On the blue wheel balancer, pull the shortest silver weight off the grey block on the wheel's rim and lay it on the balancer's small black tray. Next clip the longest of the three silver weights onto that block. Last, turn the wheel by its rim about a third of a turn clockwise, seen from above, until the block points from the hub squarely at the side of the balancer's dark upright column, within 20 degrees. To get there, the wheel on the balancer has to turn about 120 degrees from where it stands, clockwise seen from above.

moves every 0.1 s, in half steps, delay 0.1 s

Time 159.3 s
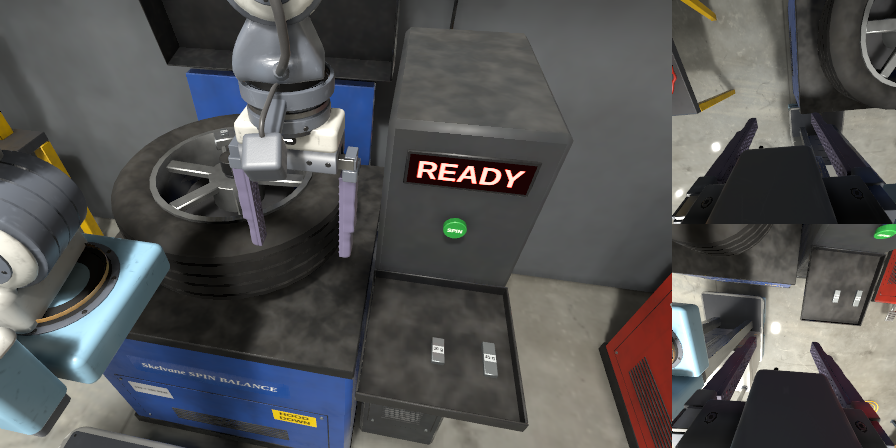C543 R490576321500600500598500482080e422484320 L318582432500600500598500482080e325489365

hold
R495504515
R487512539501496499496
R475522571504494499500
R463530597504490499494
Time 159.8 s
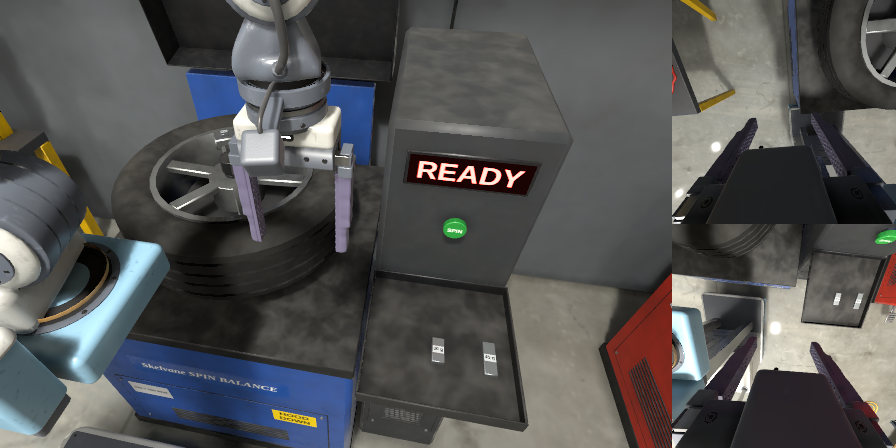C543 R488578326500600501599500483076e421484320 L318582432500600500598500482080e325489365

R458534612506490500500
R455538621506490500500
R454538622507490499500
R453538625507490499495
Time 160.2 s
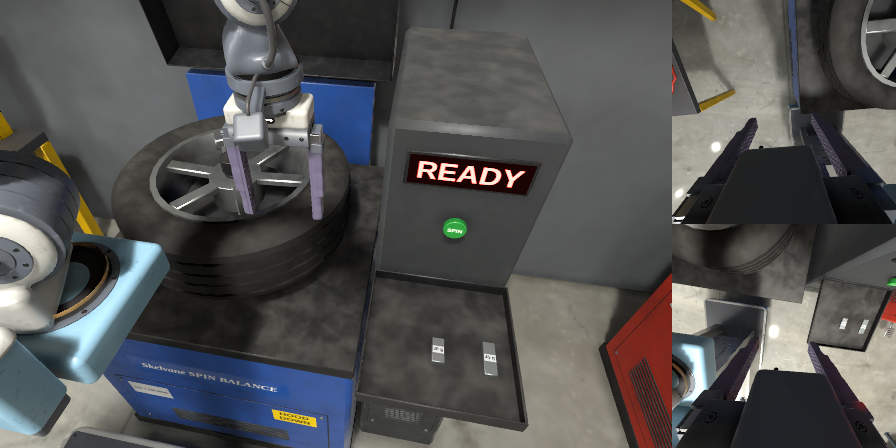C543 R481584346500600503599500489072e421484321 L318582432500600500598500482080e325489365

R453538625507488499500
R455538624507488502497
R454538622507490502500
R452538623508490500497
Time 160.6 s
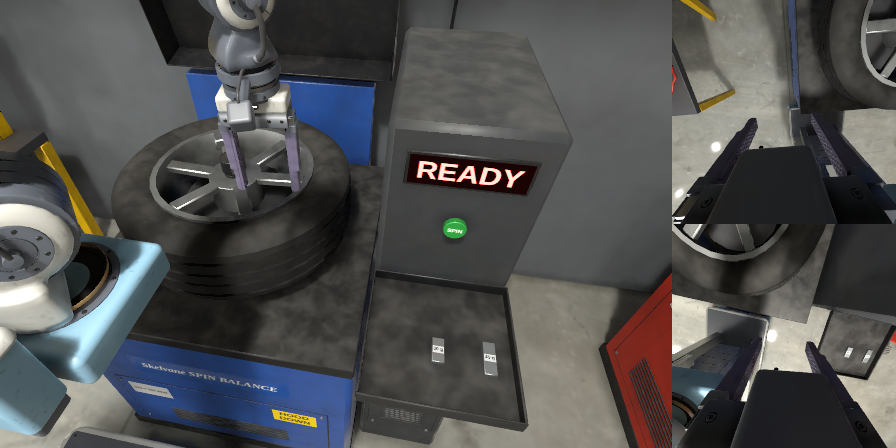C543 R473591367500600506600500496064e426484326 L318582432500600500598500482080e325489365

R453538625508490500500
R453538625508490500497
R455538624506490500500
R453538625506488500497
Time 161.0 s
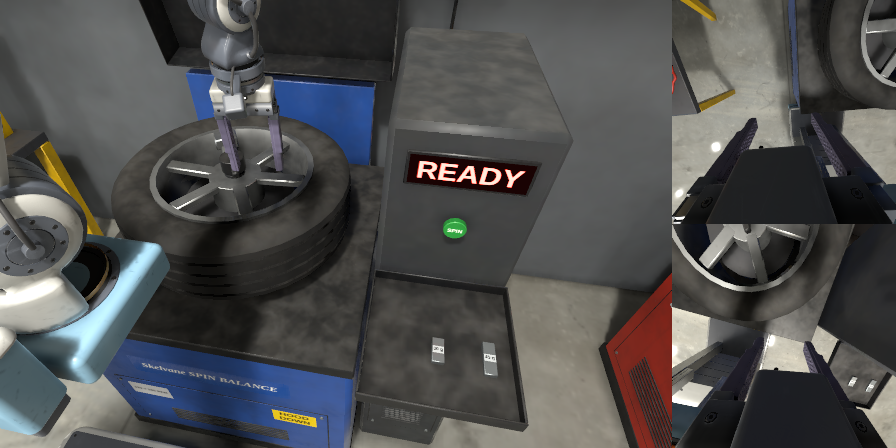C543 R465597388500600510600500502058e431486337 L318582432500600500598500482080e325489365

R453538625506488500500
R453540625507488502500
R453540625508490500500
R453540625508490500495
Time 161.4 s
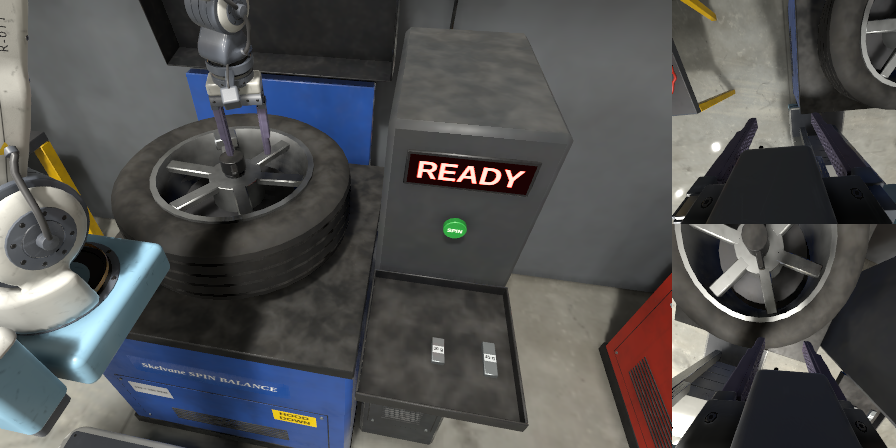C543 R457604409499599512600500509055e434491352 L318582432500600500598500482080e325489365

R452540623508490500500
R454540622507488502497
R454540622507488502500
R452540621507488502497
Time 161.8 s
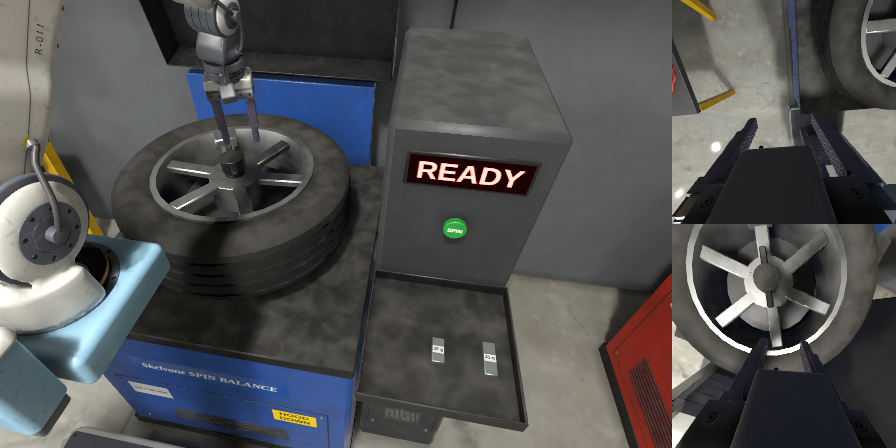C543 R449611430498599516599500515047e434500367 L318582432500600500598500482080e325489365

R449540620507488502500
R449542620507488502497
R449542620510488502500
R448542619510488502497
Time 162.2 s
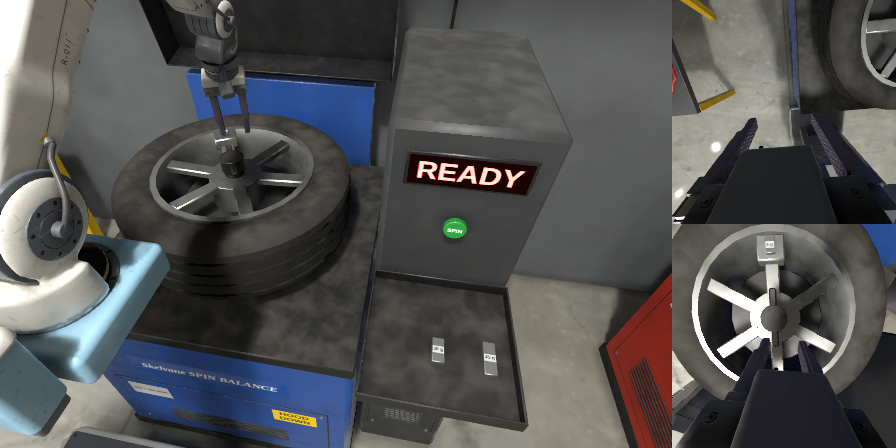C543 R440618450495598519598500522041e431511381 L318582432500600500598500482080e325489365

R445542619511488503500
R444544617513488502500
R443546616514488504500
R441546614515488505496
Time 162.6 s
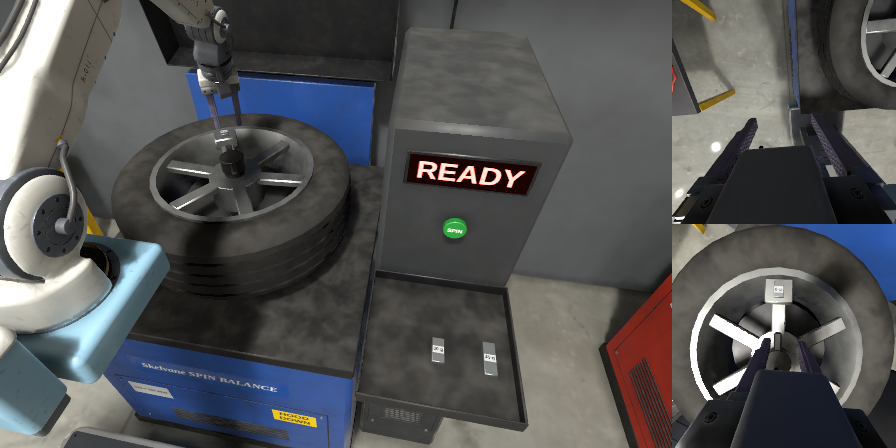C543 R431626470493597525596500529038e428526392 L318582432500600500598500482080e325489365

R446542602515488505500
R454536584514490504500
R469522555
R483512529
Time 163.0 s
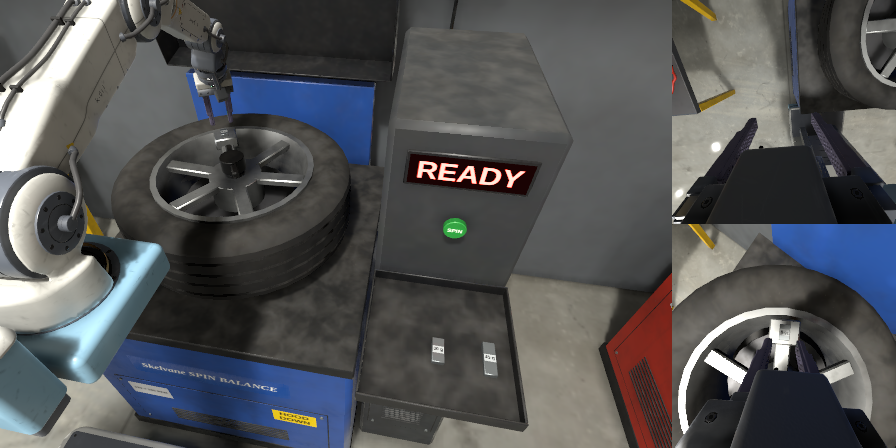C543 R422632485489594531594500535034e425542399 L318582432500600500598500482080e325489365

hold
R500500503
R501500501501500501500
hold
